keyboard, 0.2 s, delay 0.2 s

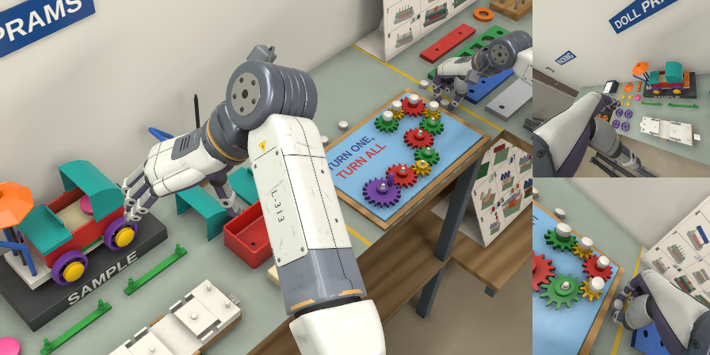R 431 1059 1231, 0 100 0, -71 0 71, 9, tips 15 30 124, 15 64 126, 7 43 74, -10 40 66, -22 39 60. L -91 655 560, 0 100 0, 100 0 -9, 96, tips 15 12 123, 21 -106 124, 4 -106 125, -13 -107 122, -28 -104 102. Base. Camera 1074, 1 73 68, 100 -1 0

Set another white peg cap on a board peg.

R> r5 x9 thumb 1 6 -3 index 1 -6 -2 middle 0 0 -3 ring 0 0 -2 little 0 0 -2
